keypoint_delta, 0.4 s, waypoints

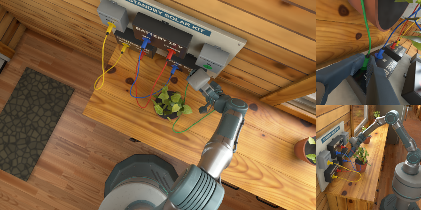R 135 1029 260, -53 57 62, -57 -79 24, 11. Base. Camera 1154, 0 99 14, 100 0 0

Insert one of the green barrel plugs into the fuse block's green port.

R500500499506509498492490503 B500500500
